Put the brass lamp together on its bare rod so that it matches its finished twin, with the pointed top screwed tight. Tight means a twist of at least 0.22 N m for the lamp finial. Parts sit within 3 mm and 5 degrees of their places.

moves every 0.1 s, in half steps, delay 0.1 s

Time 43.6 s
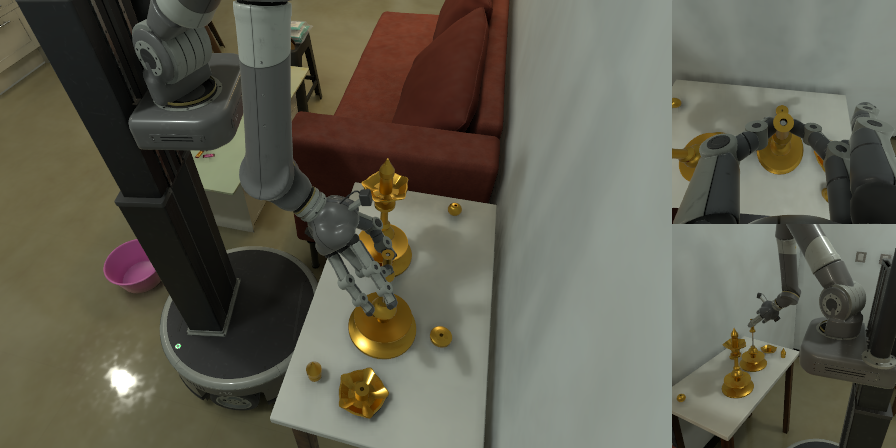C548 R518677379572567484478500402012t500480675i530601674m500515677r470595676e471536423

R498576500e538568461
R500560500e526556470
R498544500e518542480
R498528500
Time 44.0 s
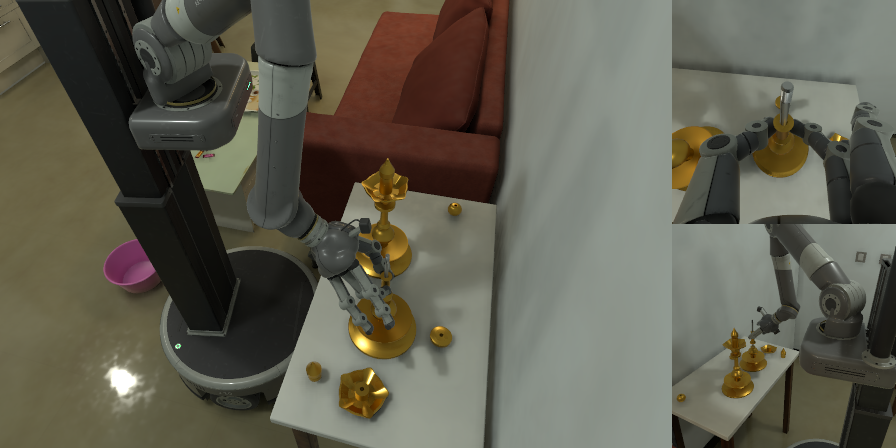C548 R518693379572567484478500402012t500480675i530601674m500515677r470595676e479551414

R500520500
R500510500
hold
hold
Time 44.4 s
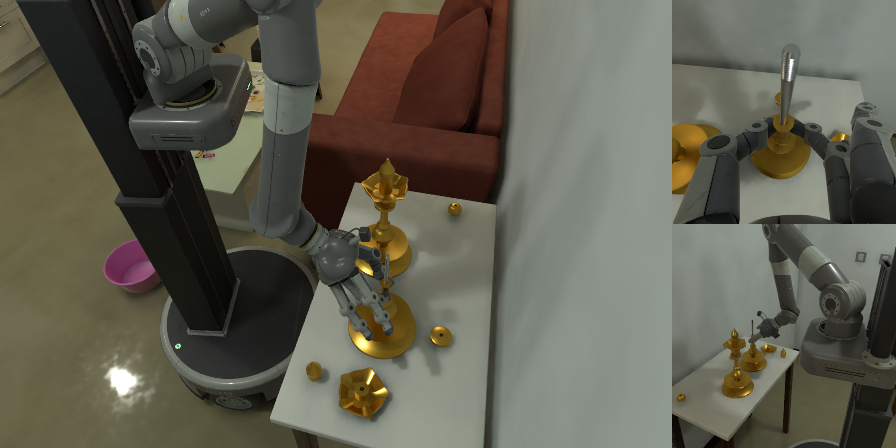C548 R518698379572567483478499402012t500479675i530601674m500515677r470595676e481556412

Rt500516493i500506497m500478490
Rt500505500m500487496r500505498
Rt500479508i500511492m500517506r500514493
Rt500449508i500516488m500548508r500520488
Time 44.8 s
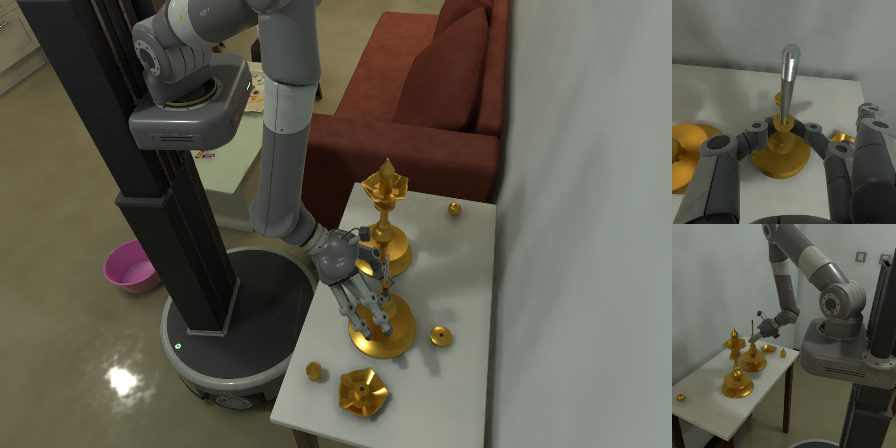C548 R518698379572567483478499402014t500478676i530605672m500515678r470597675e481556412

R500502502t500436501i500513490m500570501r500521486
Rt500447495i500513490m500549498r500516489
Rt500467492m500534492r500511491
Rt500487495r500506495
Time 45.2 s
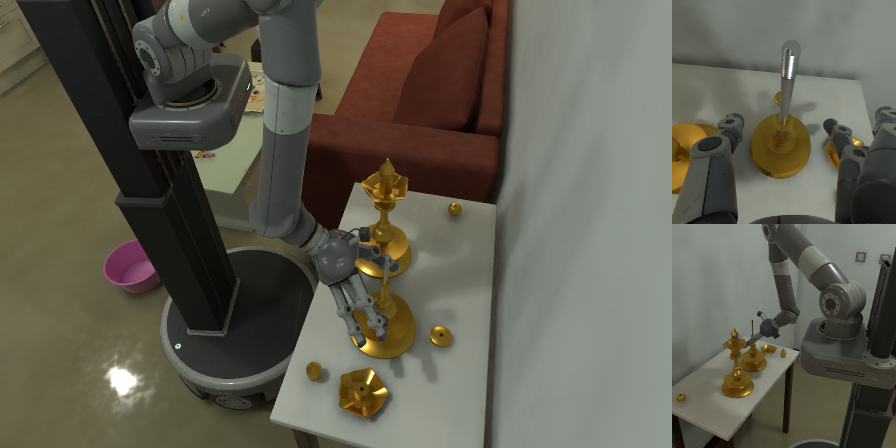C548 R518698379572567483478499402128t500423682i530620661m500575683r470619662e481556412

Rt500492497
R498496500t500500498m500499499
R486482503t500509498m500489499
R473462506498502502500
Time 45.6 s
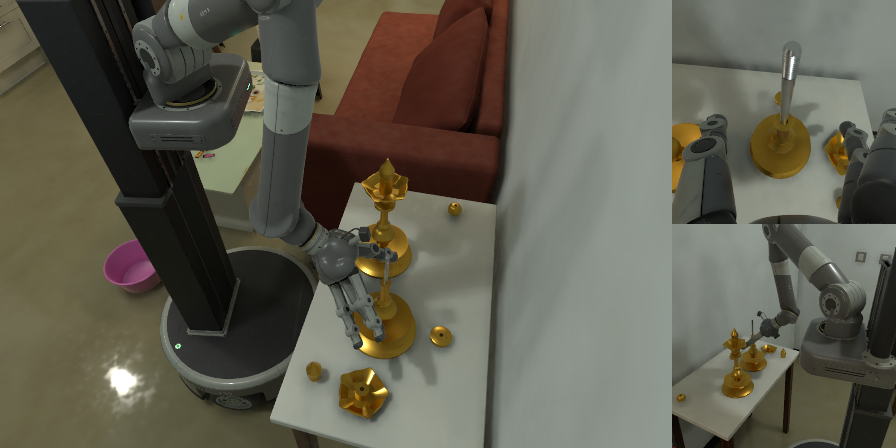C548 R518698379572567483478499402152t500409677i530624657m500589678r470625657e481555412

R465438510497504507500t500509498m500490499
R468418511495506513500t500508499m500489500e465408573
R484410510492508520500t500508500m500488500e460398603
R500410508491512525500t500507500m500488500e448400616
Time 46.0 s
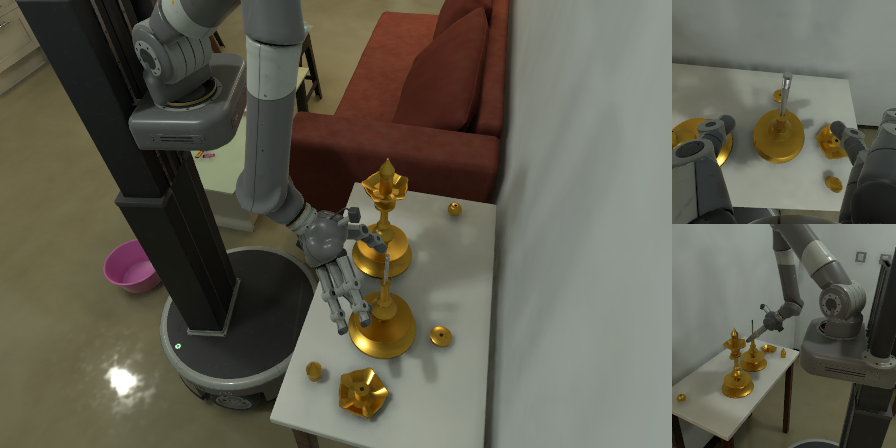C548 R511685381568571479475496403129t500422676i530624657m500574678r470625657e475541421

R515422505491514525500t500507500m500488500e446418607
R527434500491514525500t500507500m500488500e453440591
R539446499492516526500t500507500m500488500e470462576
R549458499494520526500t500508500m500488500e489480562
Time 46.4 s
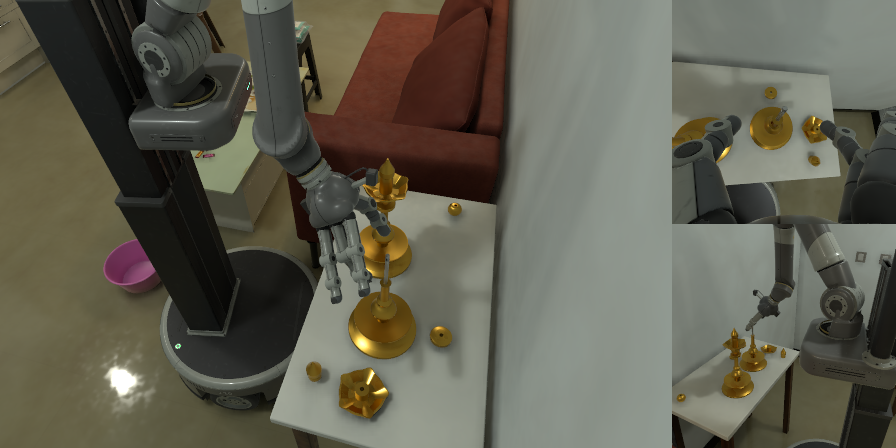C548 R513668382552579469468485407106t500430676i530625657m500559678r470625657e464523443

R563480496496520526500t500509500m500488495
R574500491500518527500t500510500m500488490
R581528488506518527500t500510500m500488485
R580552484512516528500t500510500m500495493e565558444
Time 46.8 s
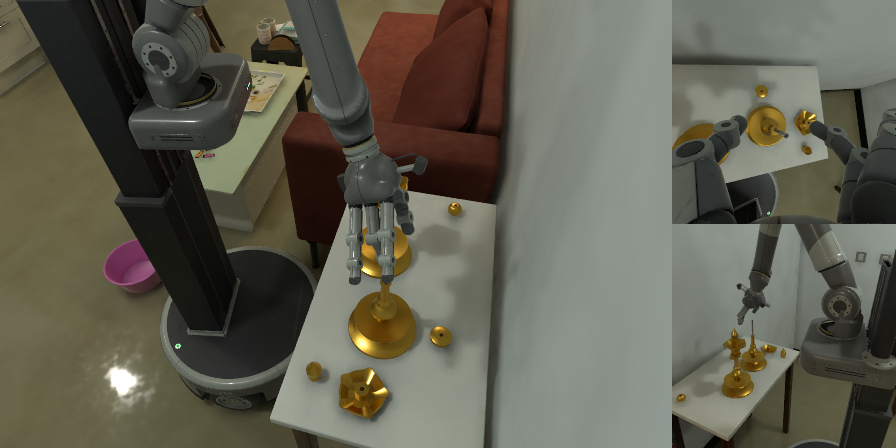C548 R525663381531587461459475412081t500439676i530625657m500543673r470625657e465523450

R573570486518510525500t500509499m500497493e566572430
R563580490519506518500t500511494m500499497e558578421
R550586485520504514500t500512489e549584419
R541592482523500511500t500512485
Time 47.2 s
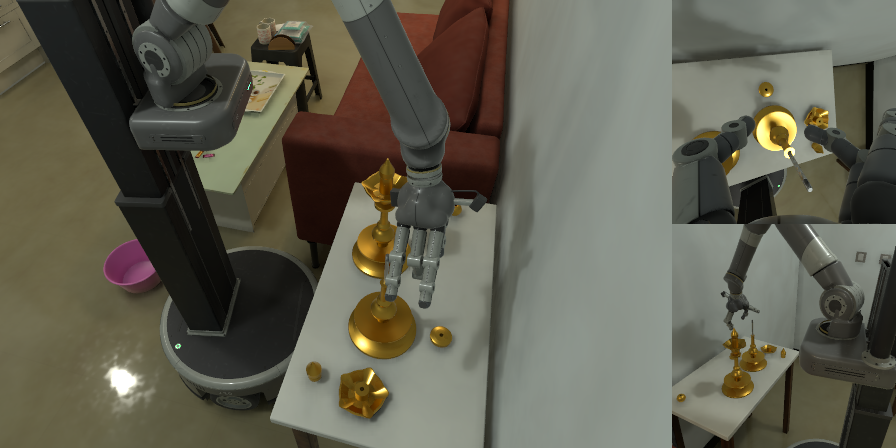C548 R541678378510595470455477414062t500450675i530625657m500536662r470625657e480538435

R533596482523498509500t500508495m500497499r500499501
R527598482522496505500t500504503i500497503m500490497r500495504
R523598483519494504500t500498503i500500499m500501500r500499500
R518596481517494502500t500500494i500501499m500503501r500501499
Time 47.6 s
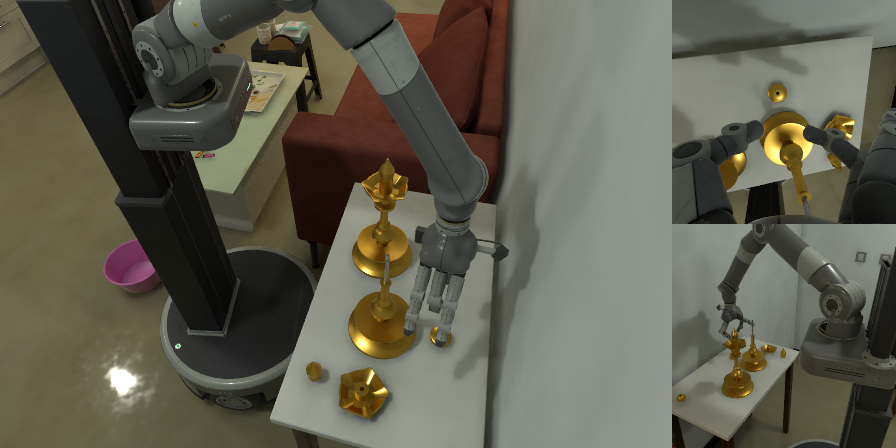C548 R549699375502599486457489410047t500462665i530624658m500533661r470624658e488559418

R513588487515496501500t500500493i500502498
R508576490510496500500
R503558493
R502540498502498500500
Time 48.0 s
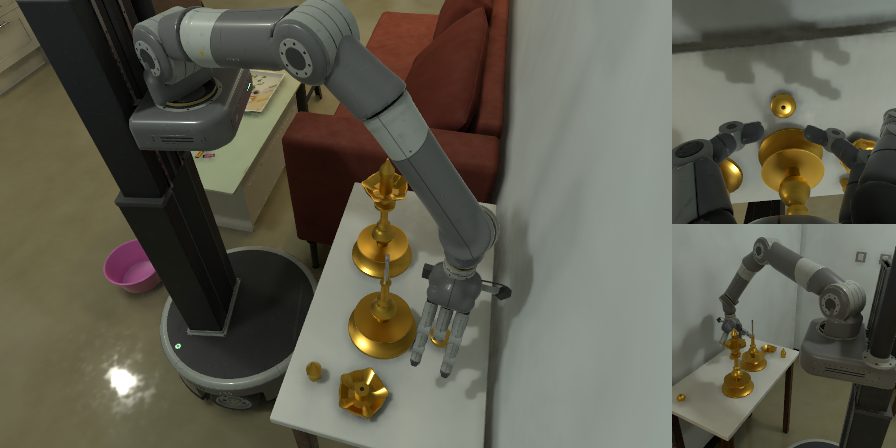C548 R552719372499600498461498408049t500463660i530625657m500535662r470625657e491580408

R502524500
R500516498
hold
R500502500
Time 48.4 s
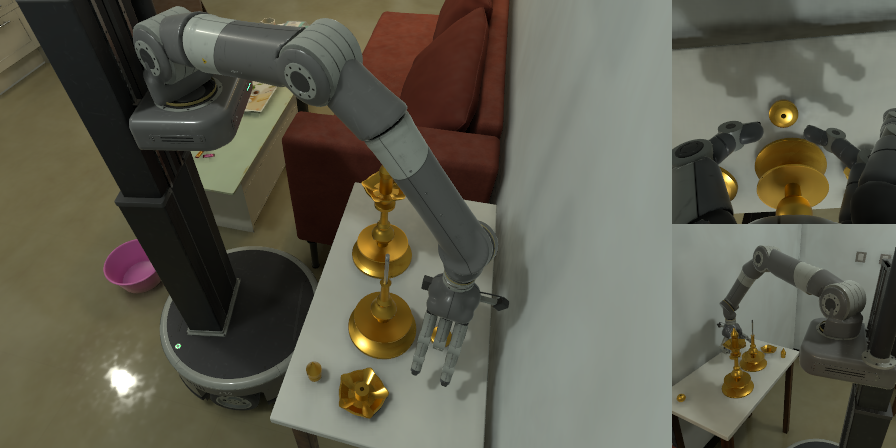C548 R552726372499600499462499408050t500462660i530625657m500535662r470625657e492587407

hold
R500500500
R500502500
R500514500e497510495
R500526500e500524492
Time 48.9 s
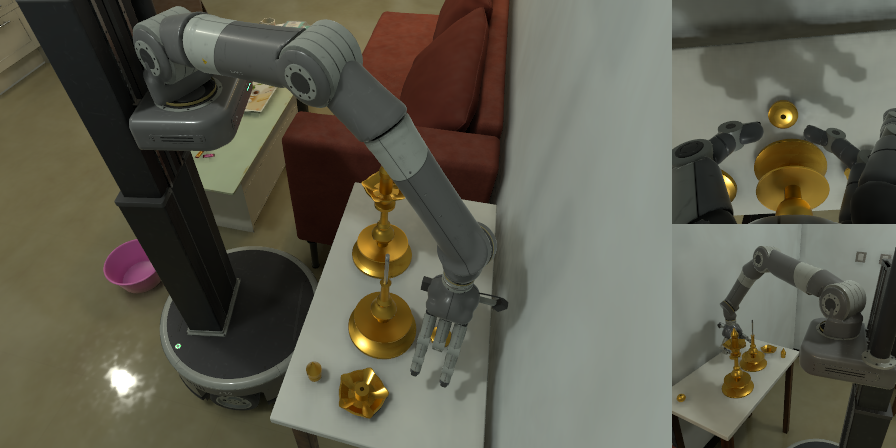C548 R552726372499600499461499408050t500462660i530625657m500535662r470625657e492587407

R500534498
R500538500
R500532500
R498524500
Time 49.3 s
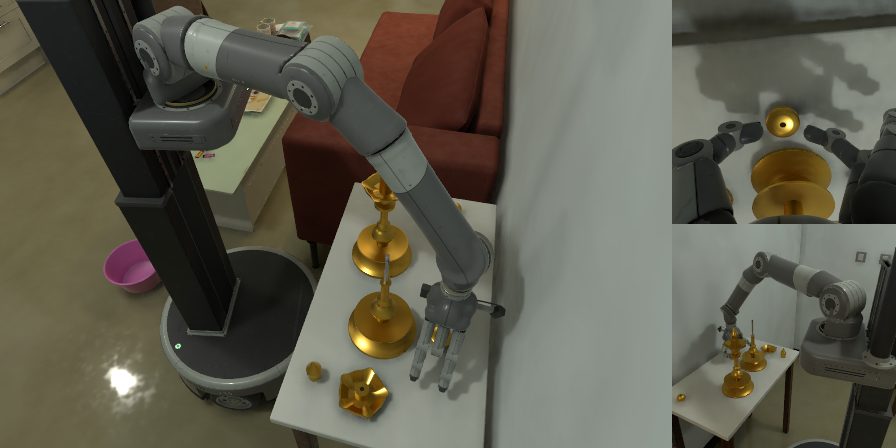C548 R553733371499600499462499408050t500462660i530625657m500535662r470625657e492593406

R500516500
R500512500
R500510500
R500510500t500504498m500496498
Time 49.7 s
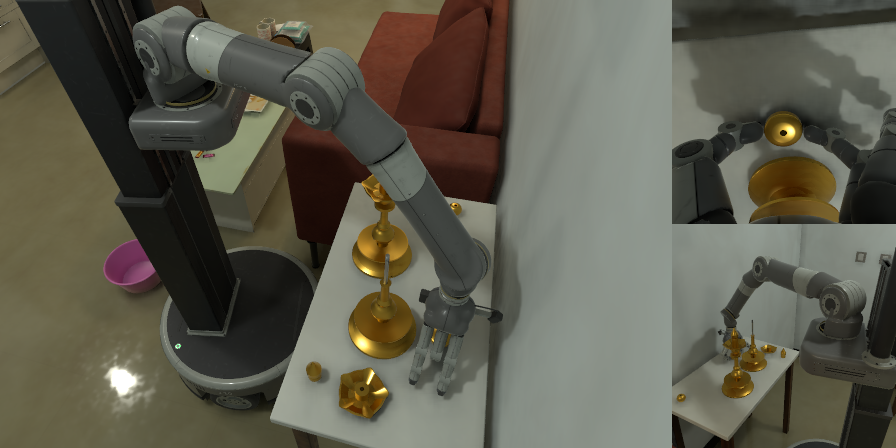C548 R553738371499600499462499408050t500462660i530625657m500535662r470625657e493598406

R500508500t500505498
Rm500496499
Rt500500501m500499500
Rt500503500i500495505m500493498r500495505
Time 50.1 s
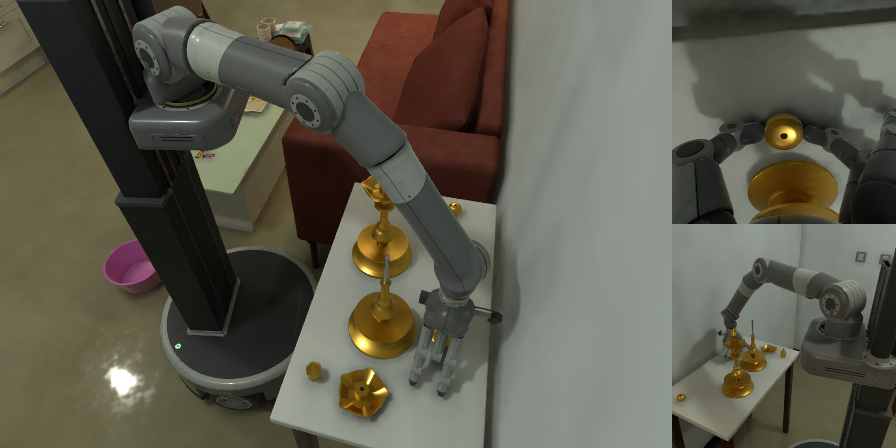C548 R553739372500600499462499408045t500464658i530625657m500533660r470625657e493598406

Rt500507499i500493506m500488496r500493506
R498504500t500508498i500493506m500487495r500493506
Rt500509497i500492506m500487495r500492506
Ri500492506r500492506
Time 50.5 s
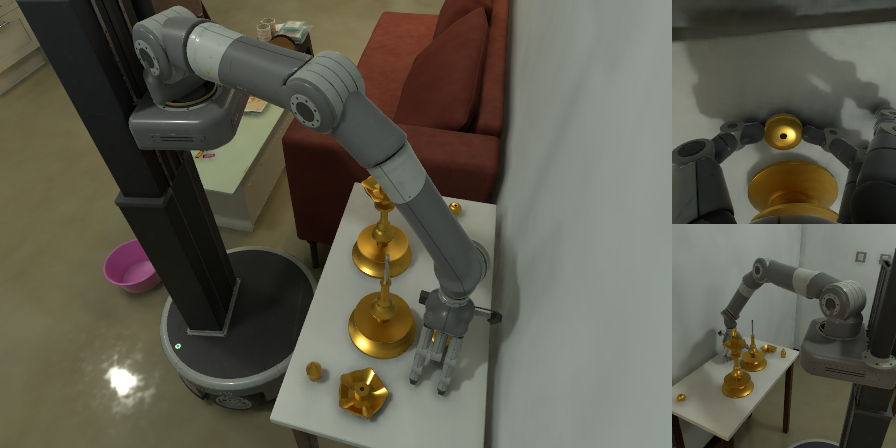C548 R553739372500600499462499408043t500465658i530618663m500531660r470618663e493598406

Ri500492506r500492506
Rt500509497i500492506r500492506
R498502502
R499492504i500492505r500492505
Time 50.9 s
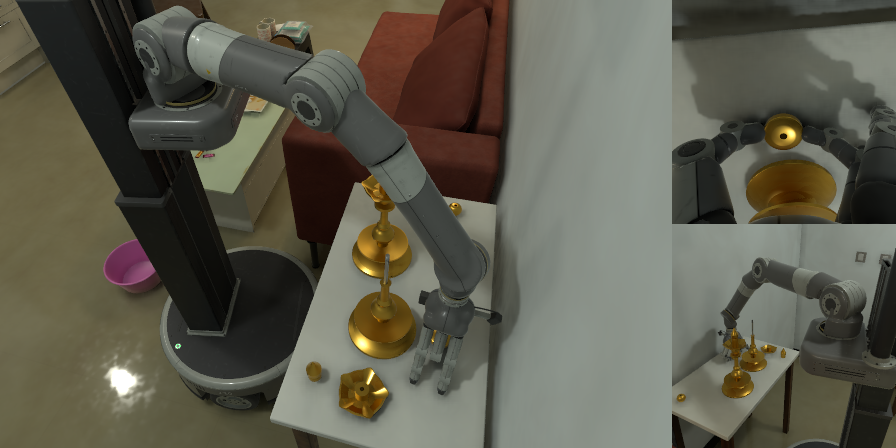C548 R552739371499600498462498408043t500465658i530614665m500531660r470615665e493598406

R499478506i500492505r500492505
R499458506504502499500i500492505r500492505
R497438505502504500500i500492505r500492505
R493416514500506500500
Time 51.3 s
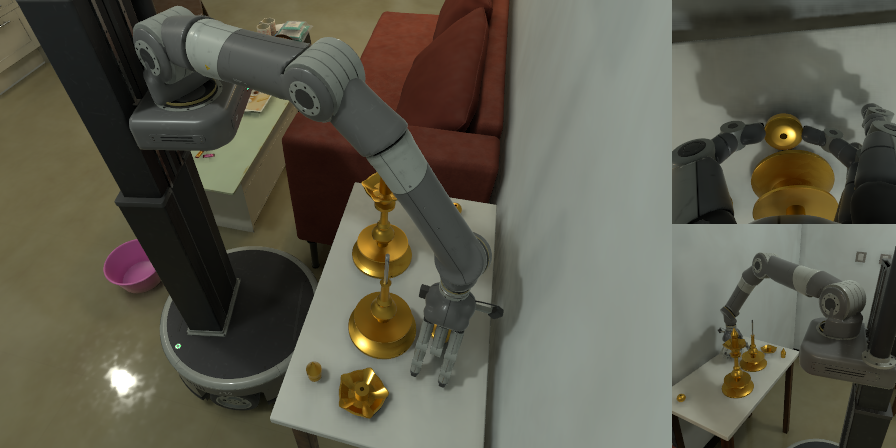C548 R552732372499600499461499408043t500465658i530606671m500532660r470606671e493593406

R489402523500508500500
R486396528500508500500e477402516
R481396527500508502500
R478394521502506502500
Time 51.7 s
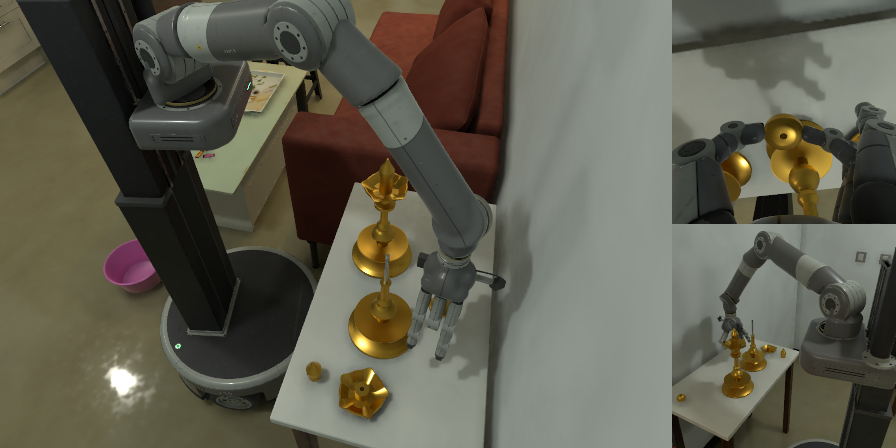C548 R549708378500600498455498411043t500465658i530600674m500532660r470600674e488568411

R477394515502504502500
R470396505500500502500
R462398496502496502500
R453402490502494502500
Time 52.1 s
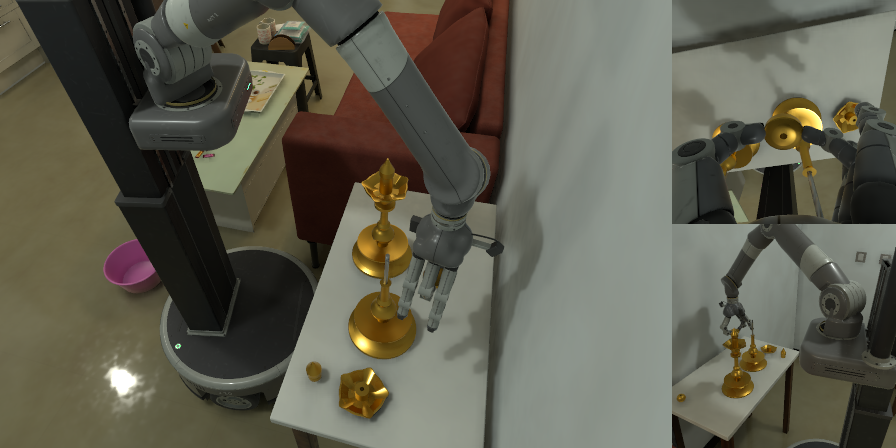C548 R543688380500600498454498411043t500465658i530600674m500532660r470600674e481553415

R444406490500494502500
R436414496500494502500e435434513
R430426499502492502500
R431448501502494502500
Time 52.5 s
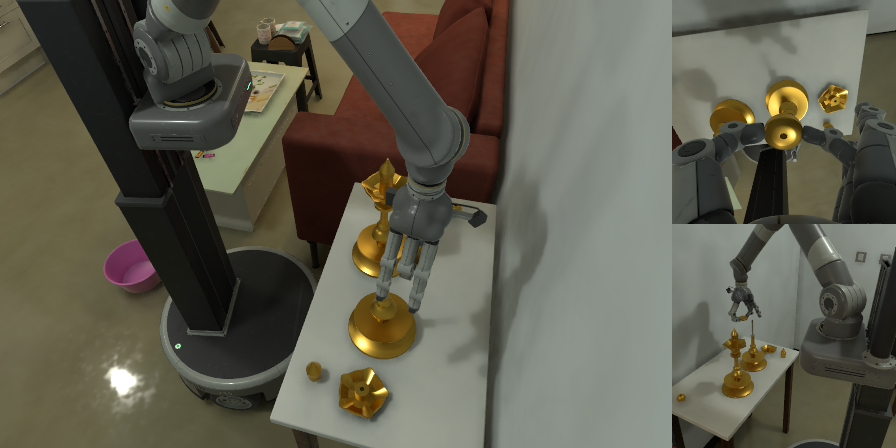C548 R531668378501600498458499409043t500465658i530600674m500532660r470600674e468537418

R444472505500496502500
R464496506
R482512504
R492518500502498502500
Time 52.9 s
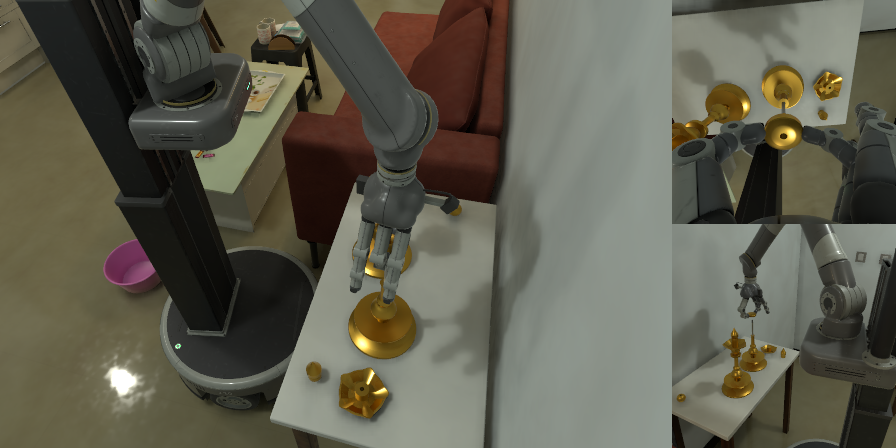C548 R520664379500600498461499408043t500465658i530600674m500532660r470600674e458529421

R498512498
R500504500500500502500
hold
hold
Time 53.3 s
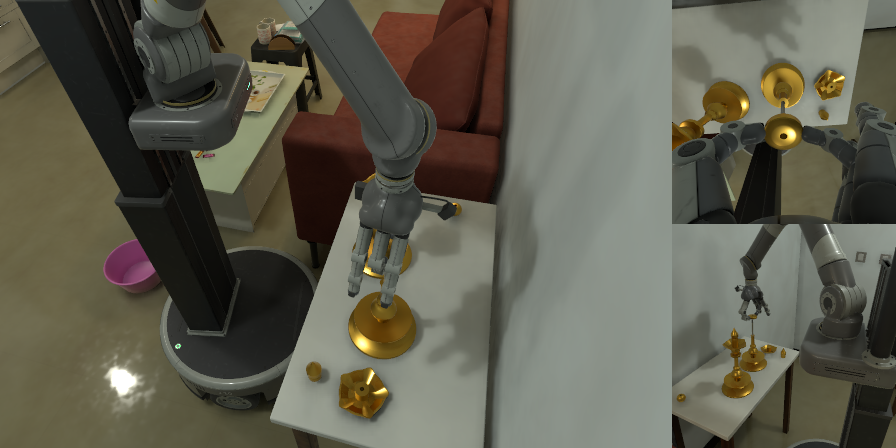C548 R519666379499600499461499408043t500465658i530600674m500532660r470600674e459530420

hold
R500506500
R500512502498500500500
R500512502
R500510502
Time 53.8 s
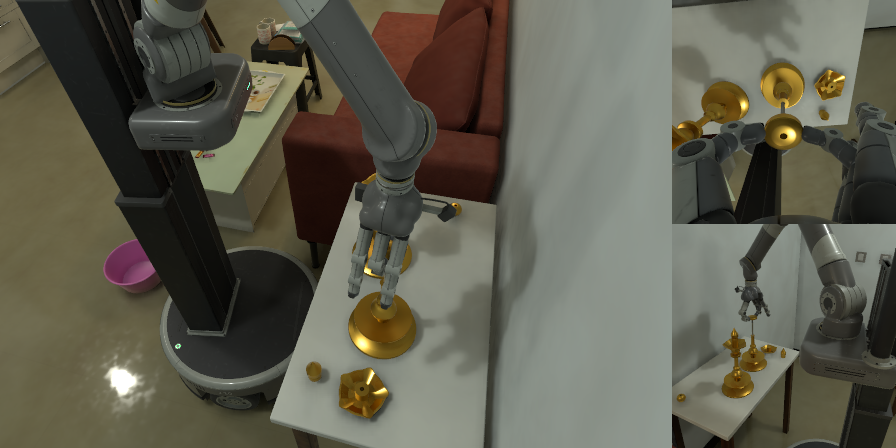C548 R519668379499600499461498408043t500465658i530600674m500532660r470600674e460531420

R498508500
R498508500
R500504500
hold
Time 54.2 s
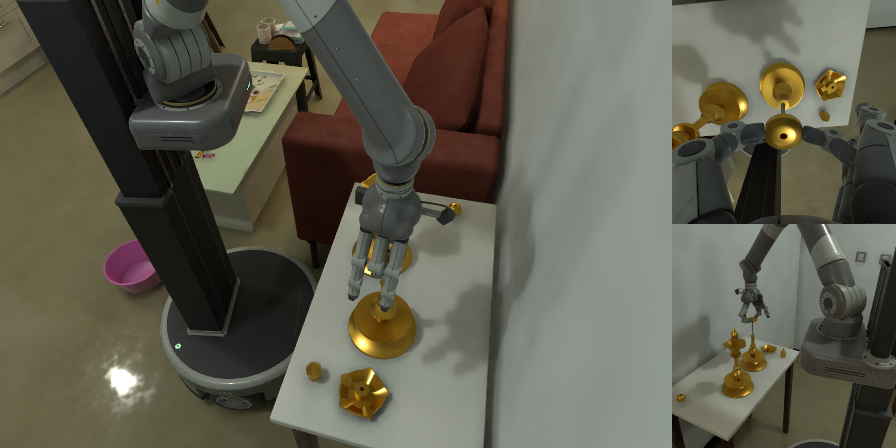C548 R519670379499600498461498408043t500465658i530600674m500532660r470600674e461532419

R500498500
hold
R500502500
R500520500
R500540500
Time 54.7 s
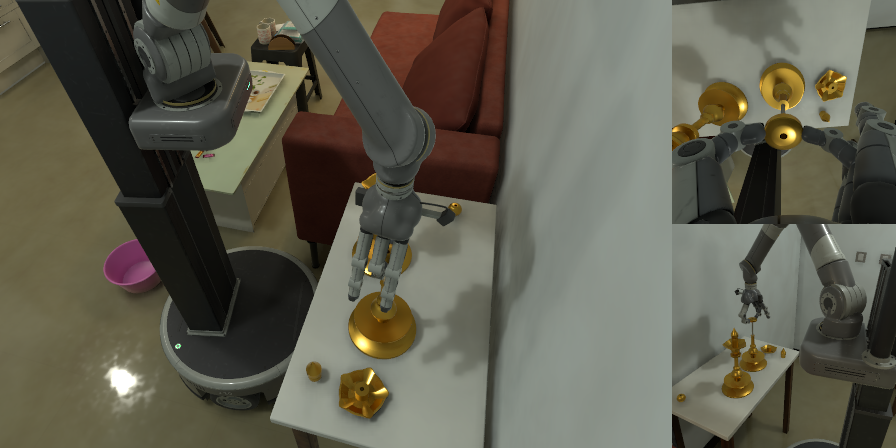C548 R519671379499600498461498408043t500465658i530600674m500532660r470600674e461532419

R500560500
R500572500
R500564500
R500548500e516528482
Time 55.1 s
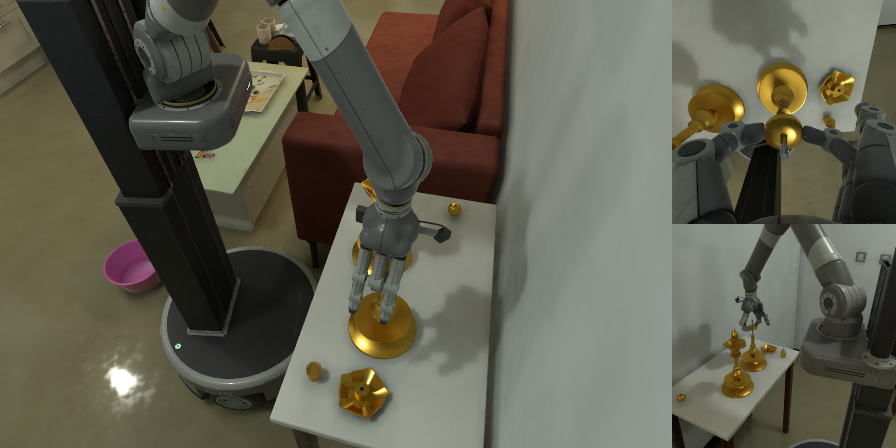C548 R519686379499600499461498408043t500465658i530600674m500532660r470600674e469541414

R498532502e509520486
R498520500
R500508500
hold
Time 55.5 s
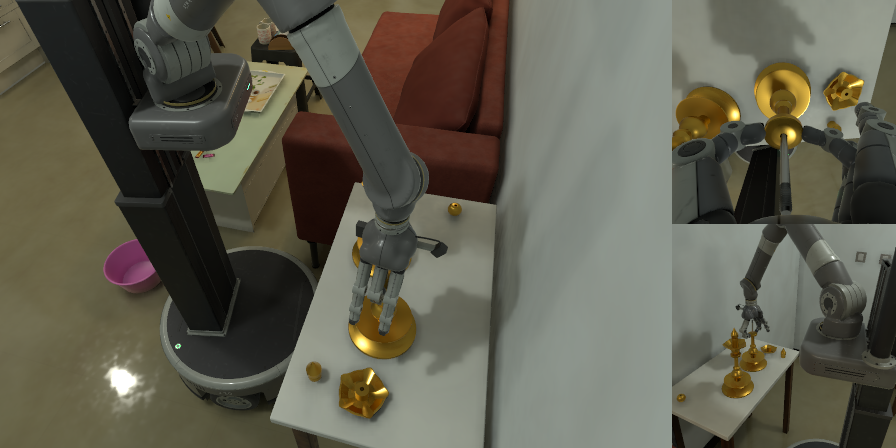C548 R519692379499600499461498408043t500465658i530600674m500531660r470600674e470544412

hold
R500502500
Rt500502505i500504498m500495504r500504498
Rt500482518i500512493m500516517r500512493
Rt500461521i500513491m500543520r500513491
Rt500450513i500518486m500554512r500518486
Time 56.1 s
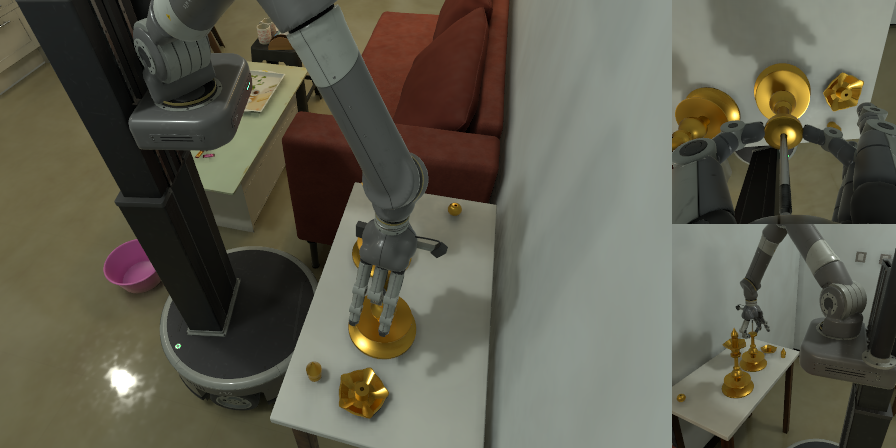C548 R519692379499600498461498408048t500462664i530605672m500534667r470605672e470544412

Rm500538503
Ri500513489r500513489
Rt500489498m500508498
Ri500507494r500507494
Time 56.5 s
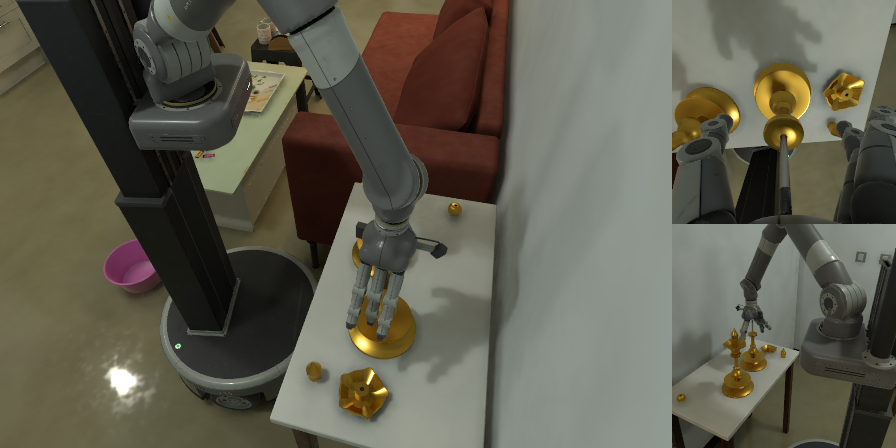C548 R519692379499600498461498408149t500414678i530617663m500586679r470617663e470544412

R500494500t500502499m500498499
R500474502t500510499m500489500
R500450502i500503497m500489500r500503497
R502424502t500509498m500490499
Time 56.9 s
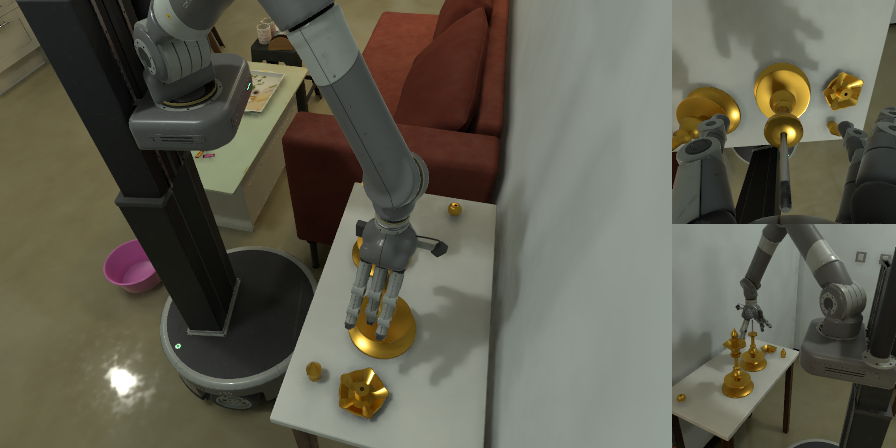C548 R520690379499600498461498408146t500415677i530622660m500584679r470622659e469542412

R507406503500500498500t500507499m500490499
R514398507499498496500t500507500m500489500
R519398512499498494500t500507500m500488500
R533408519496498491500t500507500m500488500e461458536
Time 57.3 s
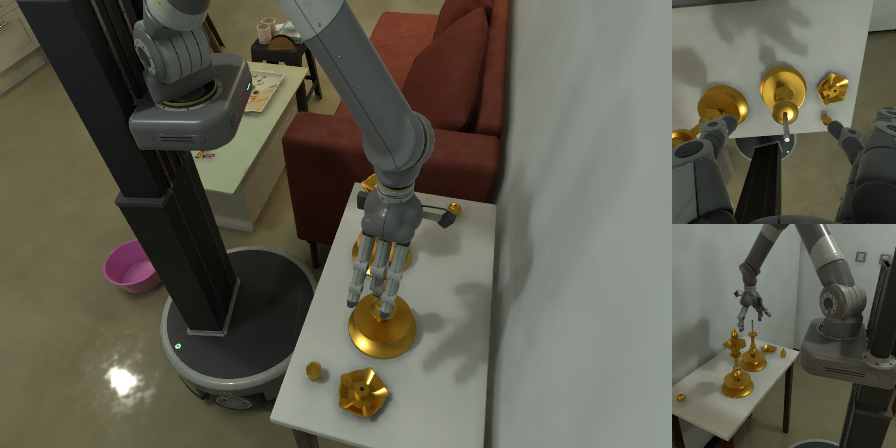C548 R522667380502600497462498408120t500425676i530621661m500569678r470621660e459529422

R548420530495496485500t500507500i500504496m500488500
R560446548496494480500t500507500m500488500
R568470565495492479500t500508500m500488500
R570492574496494480500t500509500m500488500
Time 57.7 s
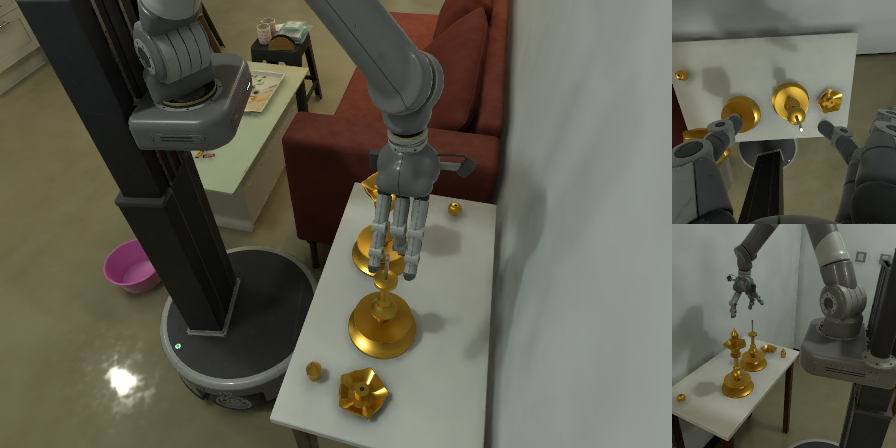C548 R531653387513599494464499407101t500432676i530620661m500556678r470621660e454523428

R565506580496494480500t500509500m500488500
R560518583496494482500t500510500m500490500
R554526584498494484500t500510500m500495500
R552534585499494486500t500509500m500496500
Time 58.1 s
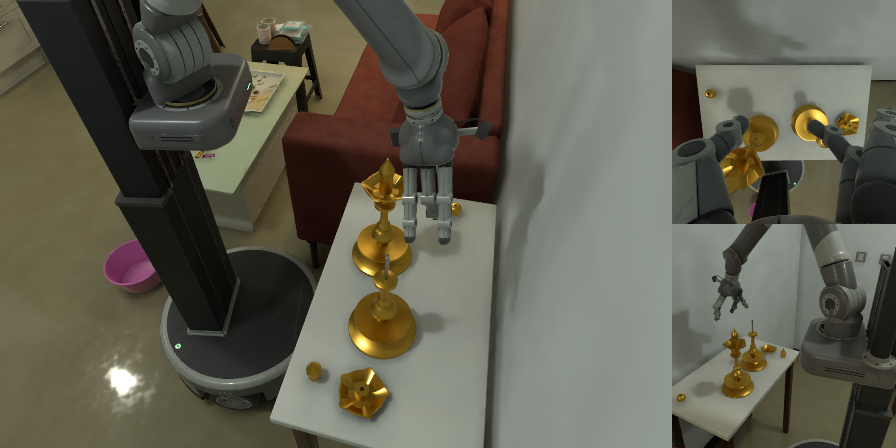C548 R546653405527596491469500405077t500441676i530620661m500542678r470621660e458522435

R550538585497494486500t500510500m500498500
R546542586496494484500t500511500
R540546585496494484500t500501499m500497499
R535550580496492484500t500504499i500503498m500490498r500502498
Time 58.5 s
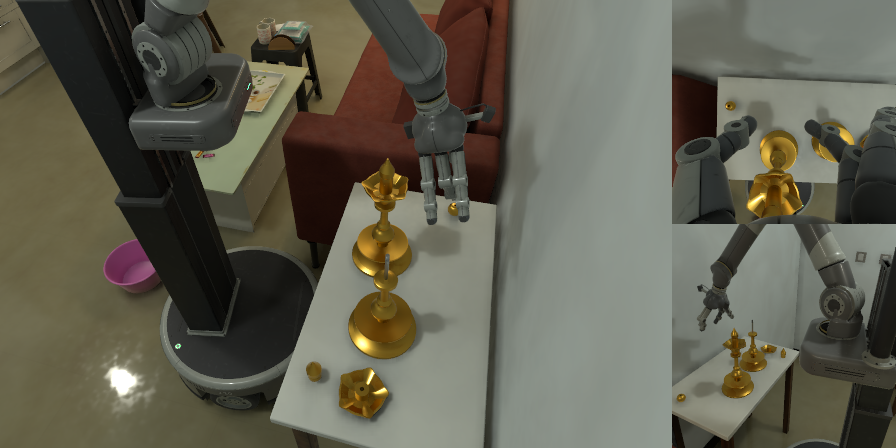C548 R558662424537592491474501404063t500452676i530620661m500539678r470621660e467525443

R532556577496492484500t500501500i500505496m500499500r500504496
R527560574495492485500t500507499i500503497m500494499r500503498
R522562569495492485500t500505500i500502498m500505501r500505496
R515568568494490481500i500502498
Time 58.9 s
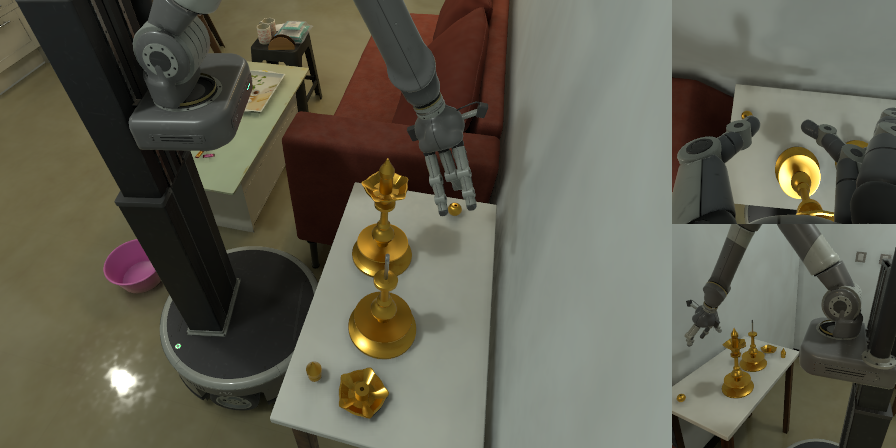C548 R566676443549587491481501402053t500457676i530622659m500533677r470622660e481533461

R513576565491490479500i500505496
R508584564491492477500
R504588563490490476500i500502498
R502590555490490476500r500502498
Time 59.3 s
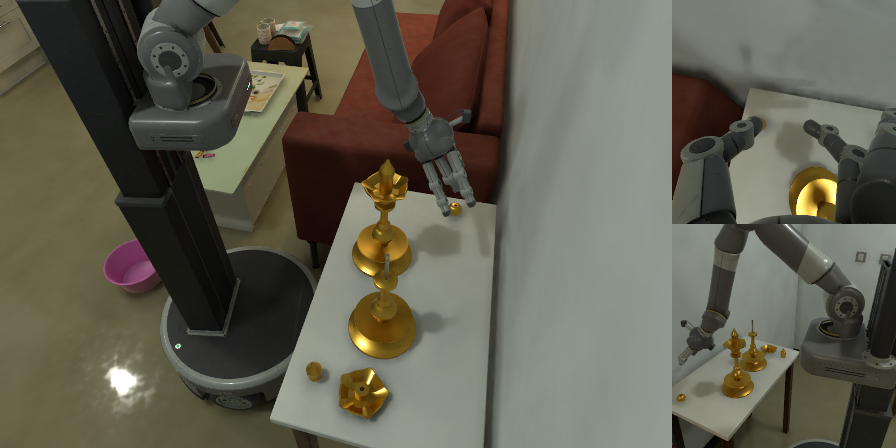C548 R569690457560579491487499401055t500459676i530624657m500538678r470623658e491545476

R500594547490492476500
R501592539493494479500
R505584530494494483500e532604542
R505566515495496489500e523584528
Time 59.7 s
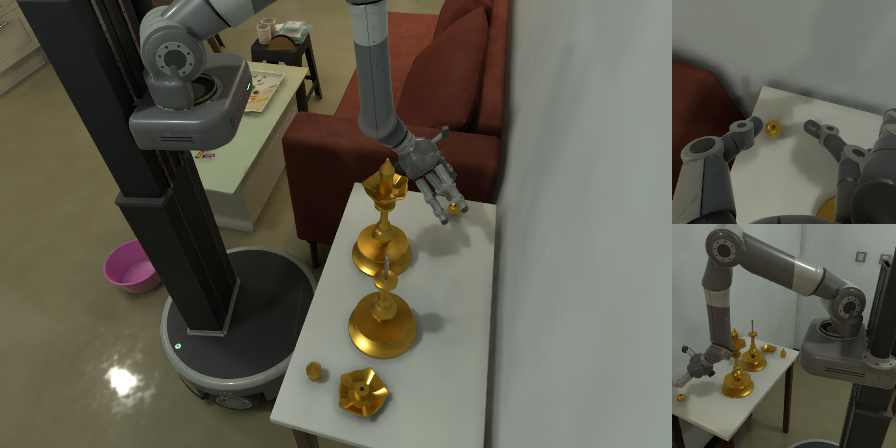C548 R570712469574567491494494400055t500459676i530625657m500538678r470623659e503573492

R506548507499498494500e515558513
R506532501499500496500e509536504
R504520499e506526501
R502510500
